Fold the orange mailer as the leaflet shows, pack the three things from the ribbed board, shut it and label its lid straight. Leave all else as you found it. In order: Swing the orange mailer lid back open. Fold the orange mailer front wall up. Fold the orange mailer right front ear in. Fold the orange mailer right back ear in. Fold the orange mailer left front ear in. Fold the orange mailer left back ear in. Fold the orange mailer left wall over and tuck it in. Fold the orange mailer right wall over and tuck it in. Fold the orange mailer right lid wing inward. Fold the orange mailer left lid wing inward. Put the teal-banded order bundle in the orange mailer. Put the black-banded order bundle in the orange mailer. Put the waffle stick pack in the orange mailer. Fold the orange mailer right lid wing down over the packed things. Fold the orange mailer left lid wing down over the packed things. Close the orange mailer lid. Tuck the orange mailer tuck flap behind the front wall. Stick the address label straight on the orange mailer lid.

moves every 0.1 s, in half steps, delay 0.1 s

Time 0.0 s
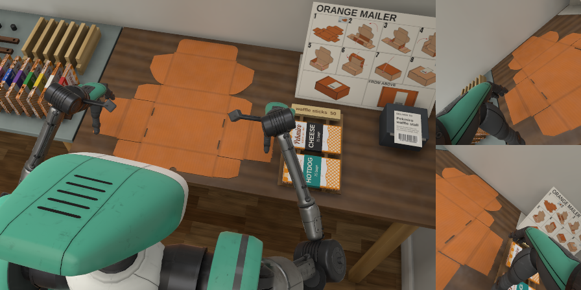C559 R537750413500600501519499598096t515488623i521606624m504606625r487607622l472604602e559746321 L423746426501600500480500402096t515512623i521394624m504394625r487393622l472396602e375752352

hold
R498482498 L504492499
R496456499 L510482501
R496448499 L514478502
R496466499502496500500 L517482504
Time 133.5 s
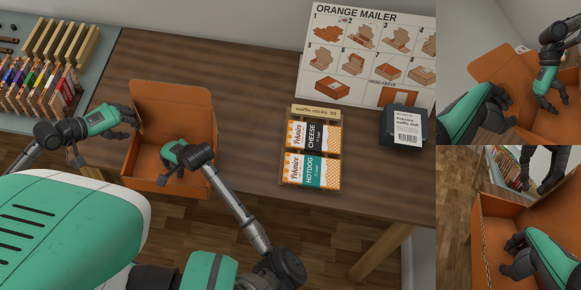C559 R469777398499600501435499576027t513524625i521566626m504565626r487564622l472566610e535742313 L444746411541587527430549447019t515470625i522433626m504439624r488436621l473433609e352741328

Rt503502500i500499500m500499500 L511502507498494502500i499503500
Rt503502500 Lm500495502
Rt503503499i500498499m501499499 L501504506500500502500m500495502
Rt504505499i500497499
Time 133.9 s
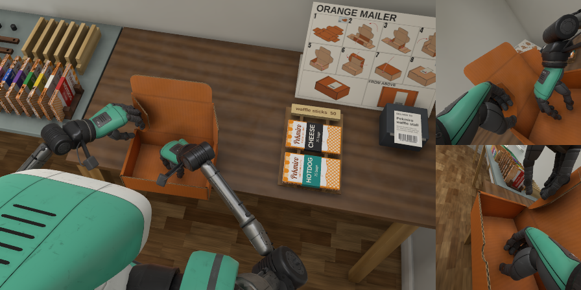C559 R470777398500600500435499576026t514524625i521567626m503565626r487564622l472566610e535742313 L446746411539588528433548444019t515470625i521436626m504438625r488436621l473433609e353742329

Rt504506499 Li500501500m500495501
Rt504507499i500496499
Rt504508499i500495499
Rt504508499
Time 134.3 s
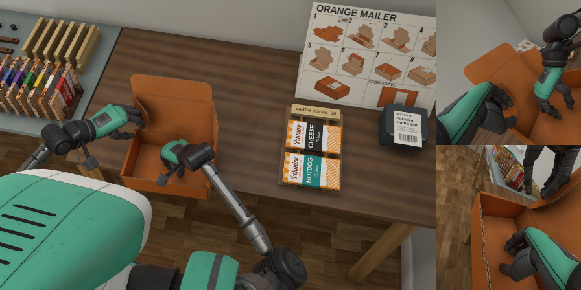C559 R470777398500600500435500576024t514525625i521565625m504564625r487564622l472566610e536742313 L446746411539588529432548444019t515470625i521437626m504436625r488436621l473433609e353742329

Rt504508499i500497500 L497502504
Rt504509499 L470498502491508505500
Ri500499500 L437494500481514509500
Rt504510499 L416496507477516513500m500499501
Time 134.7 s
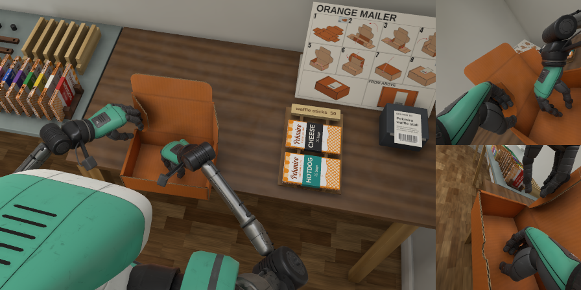C559 R470777398500600500435500576021t515527625i521562625m504564625r487564622l472566610e536742313 L442745410538589524430545445020t515470625i521437626m504434626r488436621l473433609e348737330

Ri499500500 L414502509480514519500t500502500i500498500m500498501r500498500l500499500
R500520498t504511499 L441510494488510520500t500507500i500492500m500495500r500492500l500493500
R500514498i500501500 L474518469496508519500t500508500i500492500m500495499r500492500l500492500
R498502498t503511498 L491522449502508516500
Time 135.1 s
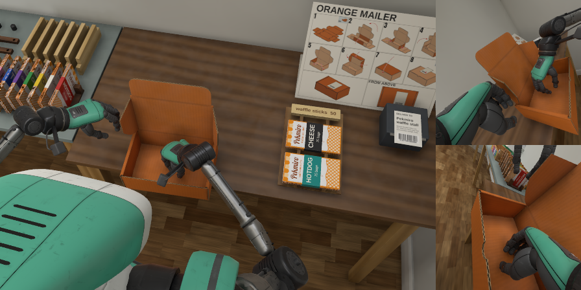C559 R470777398500600499435501576020t515528625i521562625m504564625r487564622l472566610e536742314 L428746409528595512420530447028t515475625i521432626m504430626r487431621l473429609e340729330

R498486498t503511498i500501500 L494520438502506514500
R497460496i500501500 L498514438500502512500
R503434492t498496500 L505508443496500513500
R506422483t497492501 L512504452494500513500
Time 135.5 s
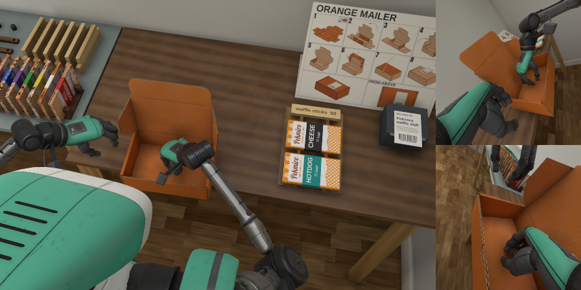C559 R470772397500600500435500576010t518539623i521563625m504564625r487564622l472566610e537741314 L426750397519597512416522450035t515479625i521428626m504428626r487428621l473425609e335725324

R507422475 L521504461492500513500
R515432464500504500500 L532504470491496511500
R526446454502508502500 L543506474491490509500
R540460448503510504500t500499500 L551504477493482507500
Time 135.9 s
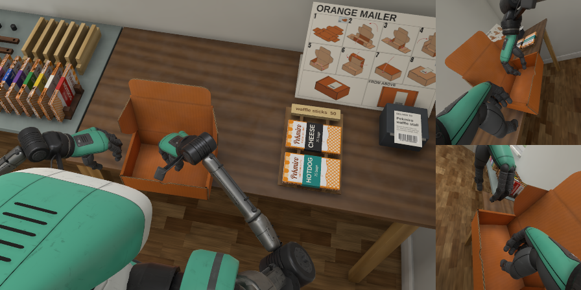C559 R472756391500600501436499577018t515531624i521563625m504564625r487564622l472566610e542738312 L431751389510599507416512447035t515479625i521428626m504428626r487428621l473425609e339728328

R552470447503512504500t500497500i500502500m500502500r500502500l500502499 L558502482495478507500
R565480455500510502500t500492500i500508500m500507500r500508500l500508499 L563502488497476504500
R574488464500508500500t500487500i500513500m500513500r500511500l500512500 L563504492497474504500
R585494471t500486500i500514500m500514500r500512500l500513500 L564504494496472503500
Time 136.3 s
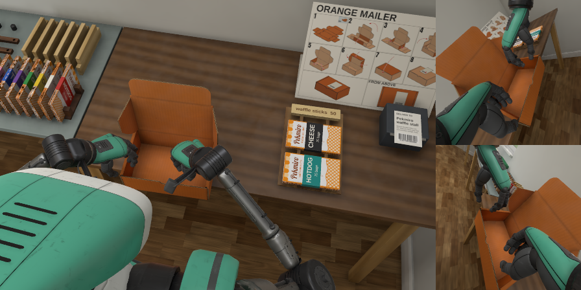C559 R484751381498600503442496582028t515525624i521568625m504569625r487569622l472571609e552735300 L443752385505600504425506434035t515479625i521428626m504428626r487428621l473425609e352737335

R591494472498504500500r500509500l500509500 L562504494498470502500
R590494476498504500500 L550504496500470502500
R584496481500506498500t500499500i500499500m500499500r500501500l501500500 L534504496500470502500
R579496490500508498500t500495500i500504500m500504500r500505500l500504500 L516508496500470500500
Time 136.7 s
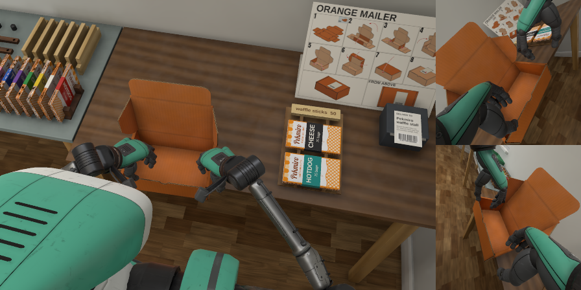C559 R502749376498600503445496583051t515514624i521580625m504580625r487580622l472582609e563725286 L454753384502600503441504420035t515479625i521428626m504428626r487428621l473425609e366744339

R574496496498512498500t500490500i500510500m500510500r500510500l501507500 L504512497502468498500
R569496505496518499500t500485500i500516500m500515500r500515500l500510498 L496518497502468498500
R564496512496520499500t500483500i500517500m500517500r500517500l500511496e508484485 L495520495504470499500
R554498513496518497500t500483499i500513500m500517500r500516500l500513494e503492494 L496526497504472499500
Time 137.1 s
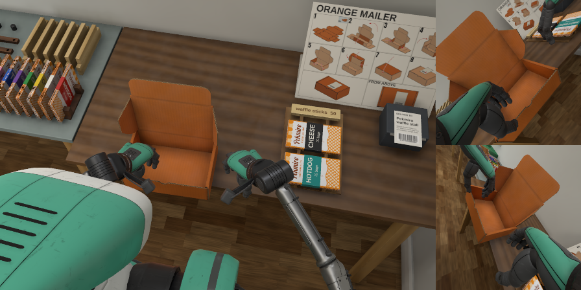C559 R517749375499600502454498589076t515501625i521593625m504592625r487593622l473591609e567719279 L455756383502600505461505408035t515479625i521428626m504428626r487428621l473425609e370747336

R538498509497514496500m500511500r500511499e502496498 L497532496502476500500
R519498506i500505499l499509495 L497548496502482500500
Rt500498500 L498558498500488500500
R500500500500500500500 L498544500
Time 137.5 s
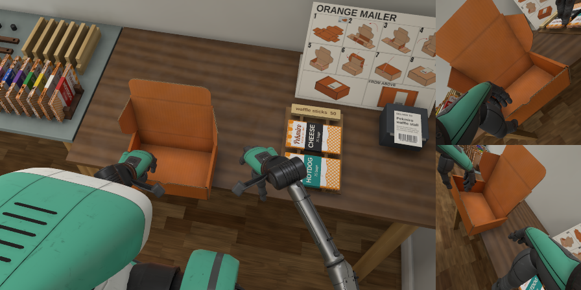C559 R524748377500600500461500592096t515488623i521604625m504606625r487607621l473602603e567718279 L454764383502600507476507403035t515479625i521428626m504428626r487428621l473425609e371749331

hold
hold
Lt500496500i500504500m500503500r500502500l500503500
Lt500493500i500507500m500506500r500505500l500505500
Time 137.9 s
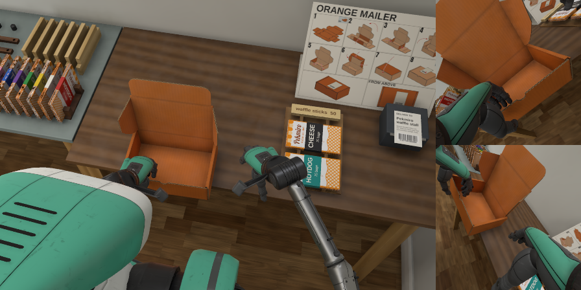C559 R524748377500600500461500592096t515488623i521605625m504606625r487607621l473601604e567718279 L454768383502600506477507403035t515478625i521428626m504428626r487428621l473425609e370750330

L500500500l500505500
Lt500494500i500507500m500506500r500505500l500505500
Lt500495500i500507500m500506500r500505500l500505500
Lt500495500i500507500m500506500r500505500l500505500
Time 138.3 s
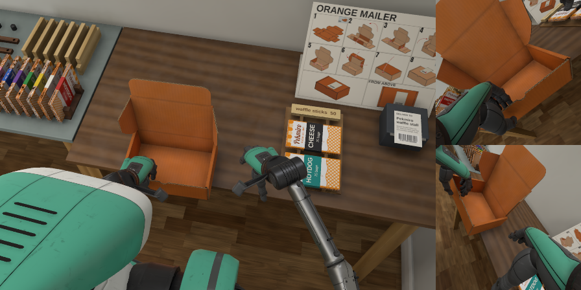C559 R524748377500600500461500592096t515488623i521605625m504606625r487607621l473601604e567718279 L454768383502600507477507403019t515471625i521437626m504435626r488434621l472432609e370750330

Lt500495500i500507500m500506500r500505500l500505500
Lt500495500i500507500m500506500r500505500l500505500
Lt500495500i500507500m500506500r500505500l500505500
Lt500494500i500505499m500506500r500505500l500505500
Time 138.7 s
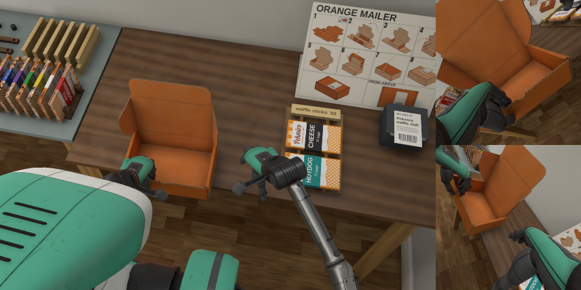C559 R524748377500600500461500592096t515488623i521605625m504606625r487607621l473601604e567718279 L454768383502600506477507403005t515465625i521446626m504443626r487440621l472439609e370750330

Lt500496499m500506499r500505500l500505500
Lt501491497i499507498m500502499r500509500l500509500
Lt502482492i499512495m500502497r500508500l500508500
Lt503475489i498516493m500504497r500506500
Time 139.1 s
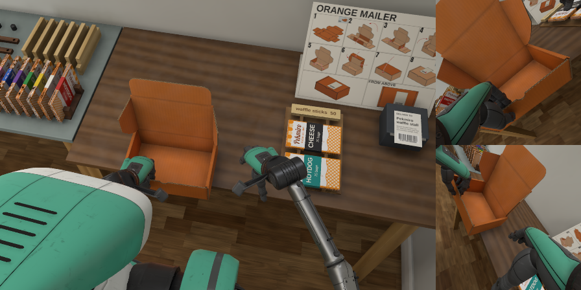C559 R524748377500600500461500592096t515488623i521605625m504606625r487607621l473601604e567718279 L454768383502600506477507403000t515462625i521448626m504448625r487449622l472447609e370750330

Lr501504498
Lt503476489i500516493m501505498r501505498
Ll501501500
hold
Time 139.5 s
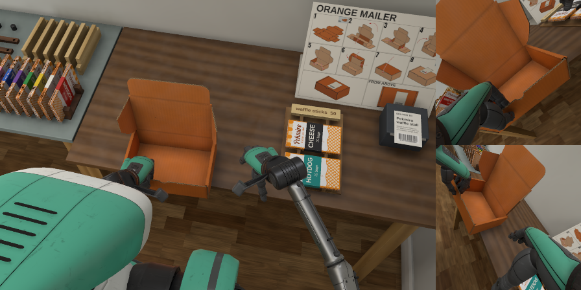C559 R524748377500600500461500592096t515488623i521605625m504606625r487607621l473601604e567718279 L454768383502600506477507403000t515461624i520448626m504449624r487450622l472450609e370750330

hold
hold
Lm500503498r501504498l500501499
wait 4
Lm500502499l501500500
hold
R511500505500502500500 L509500507
R530500512500504500500 L527500525500504500500
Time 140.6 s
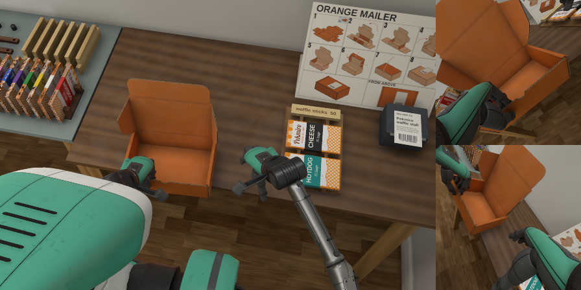C559 R524748377500600500461500592096t515488623i521605625m504606625r487607621l473601604e567718279 L454768383502600506477507403000t516461624i523449626m505449624r487451622l473451609e371750331

R545500518500506500500 L545498538500508500500t501476490r501505497
R547500522500510500500 L552500544500510500500
R545498522500514500500 L554500545502510500500
R541498523500518500500 L557500549502512500500
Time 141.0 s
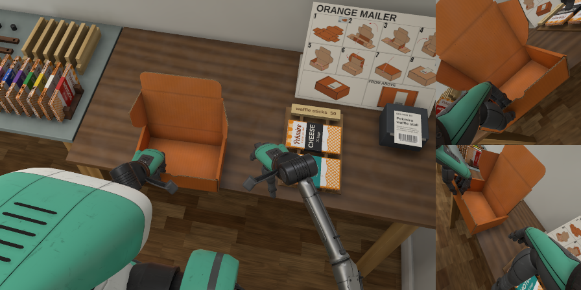C559 R533748380500600500467500594096t515488623i521605625m504606625r487607621l473601604e567718280 L463768391502600506472507404000t516461624i523449626m505449624r487451622l473451609e380749337

R537498521500520500500 L555500549500512500500
R531498518500520498500 L548500542500508500500
R520498512500514498500 L534500528500506500500t500486495i498509496m500501500r501502499
R509498505500508500500 L516500512t500499500i500501500m500501500r500501500
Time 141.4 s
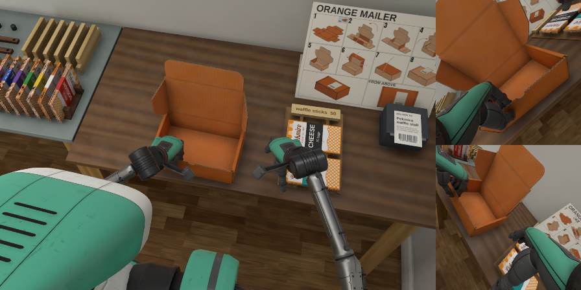C559 R540748384500600499480501598096t515488623i521605625m504606625r487607621l473601604e567718281 L474768400502600506465507406000t516462624i523449626m505449624r487451622l473451609e389747343

L503500504t500501500i500499500m500499500r500499500l500499500
Lt500501500i500499500m500498500r500498500l500498500
Lt500501500i500498500m500497500r500497500l500497500
Lt500502499i501493501m500497500r500497500l500497500
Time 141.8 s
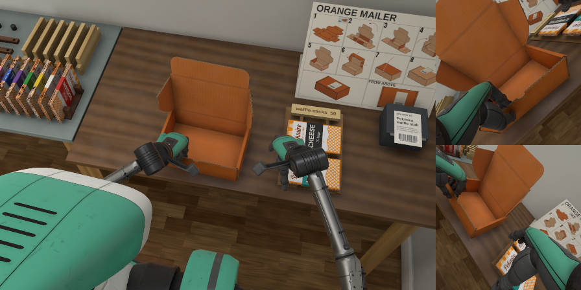C559 R541748385500600500482500598096t515488623i521605625m504606625r487607621l473601604e567718281 L475768401502600506464507407001t516464625i523449626m505447624r488450622l473450609e390747343

Lt499507499i501486499m500492500r500492500l499492500
Lt499514499i500480498m500486501r500483500l499482501
L500498500t499512500i498489497m500486501l499485501
Lt500506501i498491500l500488500
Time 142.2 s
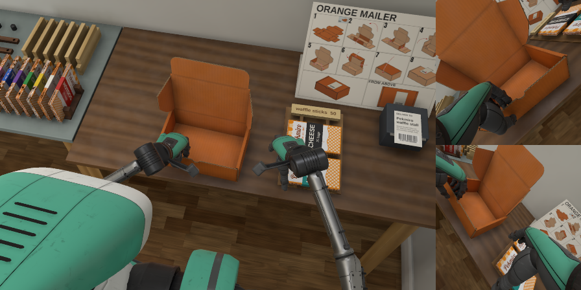C559 R541748385500600500482500598096t515488623i521605625m504606625r487607621l473601604e567718281 L475768401502600506464507407024t515474624i523434625m505436625r487437622l472436609e390747343

Li499497501r500495500l500493500
Lm499498500r500497500
Ll500498500
hold
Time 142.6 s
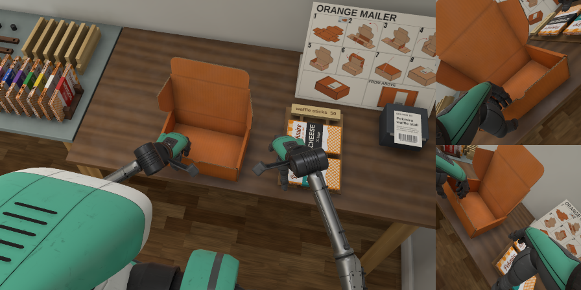C559 R541748385500600500482500598096t515488623i521605625m504606625r487607621l473601604e567718281 L475768401502600506464507407033t515477625i521429625m504429625r487429622l472427609e390747343

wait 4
L500488500
L500466500
L500444500
L500432500e511484525
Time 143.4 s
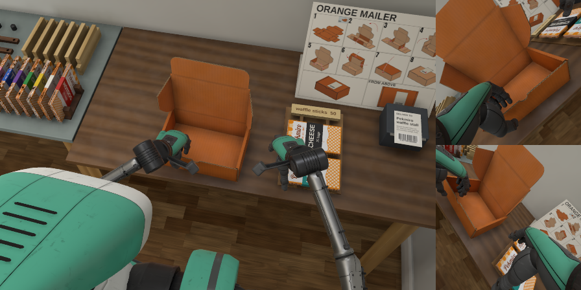C559 R541748385500600500482500598096t515488623i521605625m504606625r487607621l473601604e567718281 L475762401502600506464507407033t515477625i521429625m504429625r487429622l472427609e391746345

L494436501500502500500e505482526
L480454505500506500500
L459472507498510500500
L437480512496516501500
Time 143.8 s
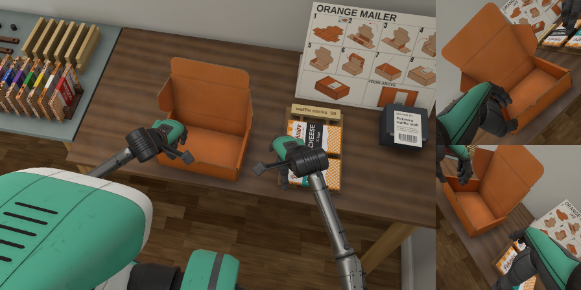C559 R541748385500600500482500598096t515488623i521605625m504606625r487607621l473601604e567718281 L471752402502600506461507408033t515477625i521429625m504429625r487429622l472427609e389743348

L421484516496520503500
L415488517496520503500
L415490517496516503500t500504500i500496500m500496500r500496500l500496500
R498498500 L419490517498514500500t500508500i500492500m500492500r500492500l500492500
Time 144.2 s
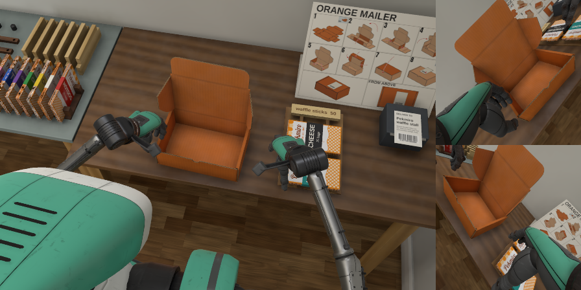C559 R541748385500600500482500598096t515488623i521605625m504606625r487607621l473601604e567718281 L455749405502600503449504414035t515478625i521428625m504428625r487428622l472426609e374741347

R494498501500502500500 L422490518500512500500
R488498502500504500500 L422490518500510500500
R486500502500506500500 L420492521500508500500
R482500502500508500500 L420492523500508500500
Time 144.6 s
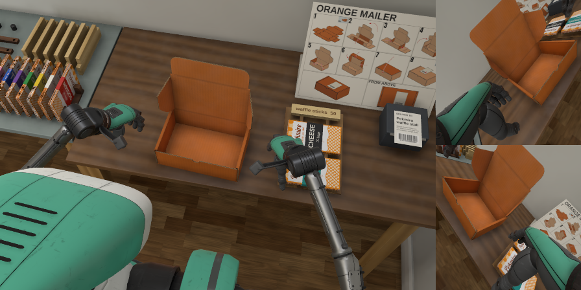C559 R539748385500600500484500599096t515488623i521605625m504606625r487607621l473601604e567719282 L438747409502600503442504419049t515485625i521421625m504421625r487421622l472419609e361738343

R478498503500510498500 L419492525500508500500
R474498505500510500500 L417494527500508500500
R471498506500512500500 L415494527500508500500
R467498506500512500500 L415494527500506500500
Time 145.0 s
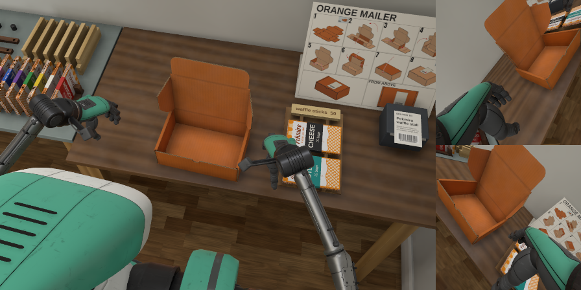C559 R534748386500600500492500600096t515488623i521605625m504606625r487607621l473601604e565721285 L421746415503600503437504422049t515485625i521421625m504421625r487421622l473419609e351734339

R465498507500514500500 L411494530502506500500
R465498507502516500500 L409498532
R460498505502516500500 L407498532502504500500
R458498505500516500500 L408498534
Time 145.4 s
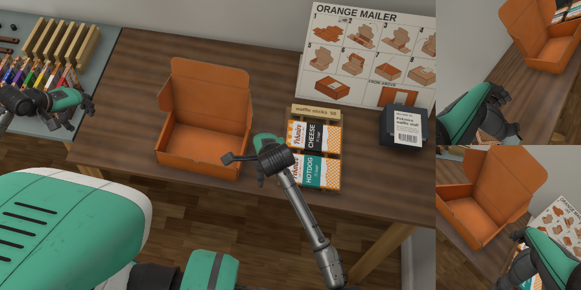C559 R526747388500600500503500600096t515488623i521605625m504606625r487607621l473601604e562726290 L403745422504600504434506425049t515485625i521421625m504421625r487421622l473419609e343729335

R465498507500514500500 L423498528502500498500
R480498505 L460498515
hold
L502500498500500502500
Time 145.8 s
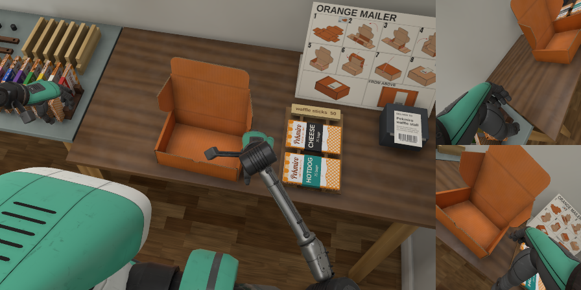C559 R521747389500600500509500600096t515488623i521605625m504606625r487607621l473601604e560728294 L393744426505600505434507425049t515485625i521421625m504421625r487421622l473419609e341727334

hold
L500500500
hold
hold
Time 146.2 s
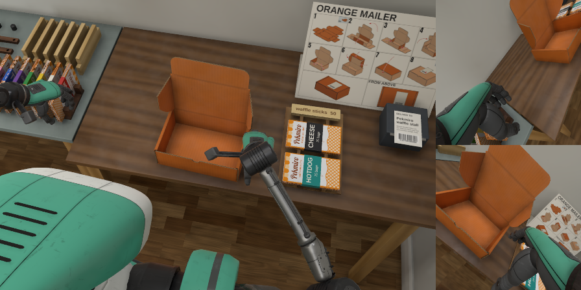C559 R521747389500600500509500600096t515488623i521605625m504606625r487607621l473601604e560728294 L393744425505600505434507425049t515485625i521421625m504421625r487421622l473419609e341727334

hold
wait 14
B502493500
B504481500
B507465500
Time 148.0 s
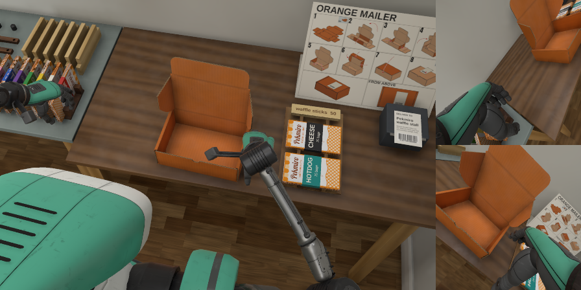C559 R522747389500600500509500600096t515488623i521605625m504606625r487607621l473601604e563728294 L394745425505600505434507425049t515485625i521421625m504421625r487421622l473419609e344727334

B510453500
B513444500
B513441501
B513442501
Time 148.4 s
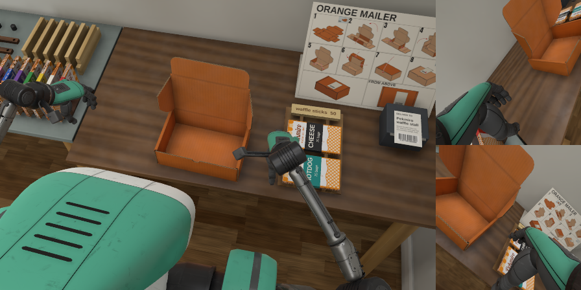C559 R544747389500600500509500600096t515488623i521605625m504606625r487607621l473601604e585728295 L415744426505600505434507425049t515485625i521421625m504421625r487421622l473419609e367727334

B511448501
B509457500
B506470500
B504485500
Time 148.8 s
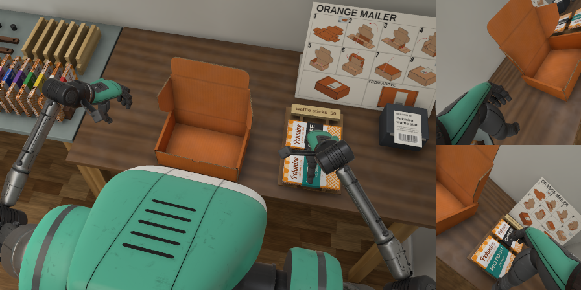C559 R565747389499600500509500600096t515488623i521605625m504606625r487607621l473601604e604728295 L437744426504600505434507425049t515485625i521421625m504421625r487421622l473419609e385727335

hold
hold
hold
hold
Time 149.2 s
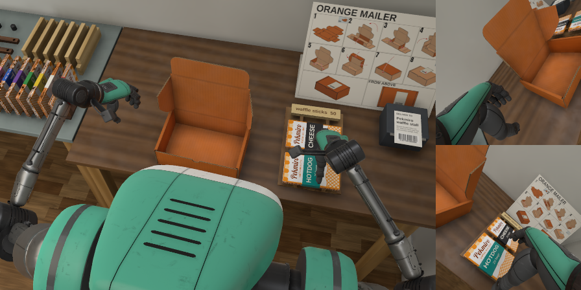C559 R566747390500600500509500600096t515488623i521605625m504606625r487607621l473601604e605728295 L437745426505600505435507425049t515485625i521421625m504421625r487421622l473419609e386727335

hold
hold
hold
hold
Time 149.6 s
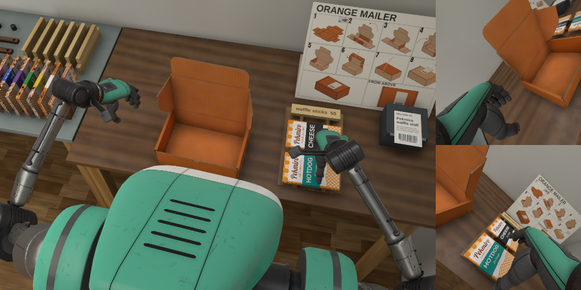C559 R567747390500600500509500600096t515488623i521605625m504606625r487607621l473601604e605728295 L438744426504600505435507425049t515485625i521421625m504421625r487421622l473419609e386727335

hold
hold
hold
hold
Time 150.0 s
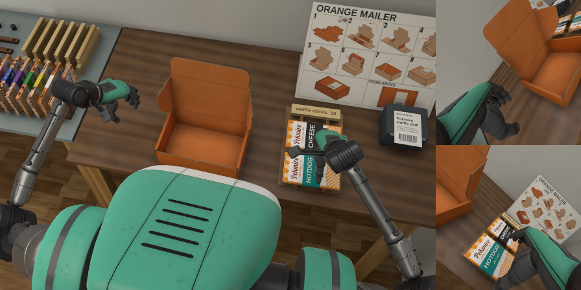C559 R567747390500600500509500600096t515488623i521605625m504606625r487607621l473601604e605728295 L438744426504600505435507425049t515485625i521421625m504421625r487421622l473419609e386727335

hold
hold
R499524510500504500500
R501548520500508500500
R499560524500512500500
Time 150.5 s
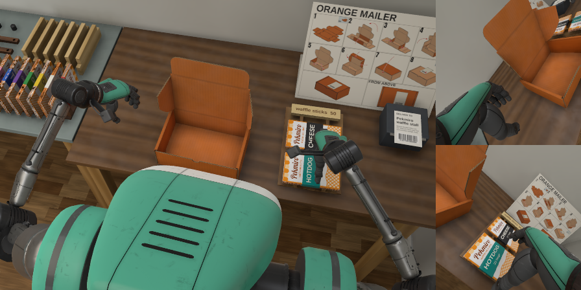C559 R567752392500600500511500599096t515488623i521605625m504606625r487607621l473601604e604730296 L438744426504600505435507425049t515485625i521421625m504421625r487421622l473419609e386727335

R499556522500512500500
R500536514
hold
R500500500
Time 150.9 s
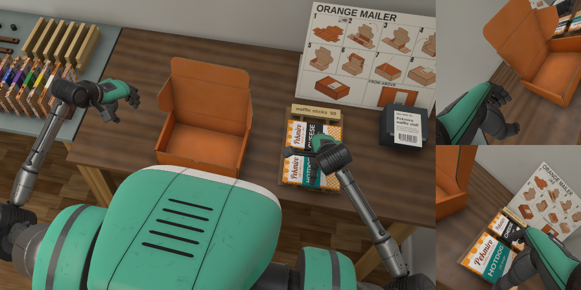C559 R567760395499600500517500599096t515488623i521605625m504606625r487607621l473601604e601733297 L438744426504600505435507425049t515485625i521421625m504421625r487421622l473419609e386727335

hold
hold
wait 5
R500526502
R498554502
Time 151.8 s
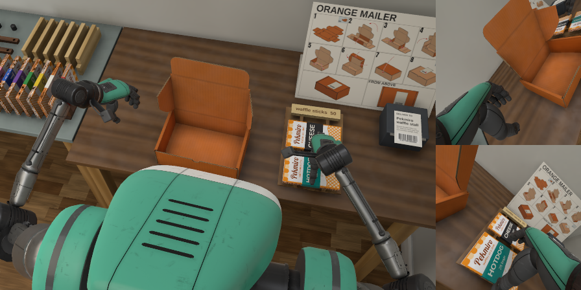C559 R567760395500600500517500599096t515488623i521605625m504606625r487607621l473601604e600734296 L438744426504600505435507425049t515485625i521421625m504421625r487421622l473419609e386727335

R498564500
R500552500
R500532500
hold
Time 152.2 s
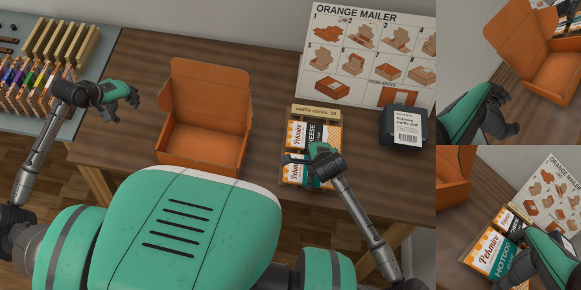C559 R567772395500600500517500599096t515488623i521605625m504606625r487607621l473601604e599736294 L438744426504600505435507425049t515485625i521421625m504421625r487421622l473419609e386727335

hold
Rt500507502i500497501m500497500r500496500l499497502
Rt500510502i500491501m500492500r500490500l499495503
Rt500508501i500488501m500488500r500487500l500495502
